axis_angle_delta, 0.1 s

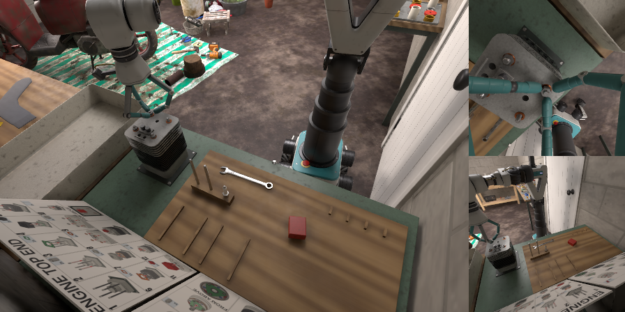R 457 -521 149, 1 0 -100, -100 -3 -1, 17, tips 0 -15 167, 13 8 168, -13 8 168. Base. Camera 905 -74 662, -57 -25 -78, -32 94 -7

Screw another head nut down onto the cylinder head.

position: 0.1 0.0 -0.1; rotation: 0.03 0.02 -1.00 1.1; gripper: 1.1; thumb: 0.0 0.4 0.0; index: -0.3 -0.2 0.0; middle: 0.3 -0.3 0.0
base: 0.0 0.0 0.0
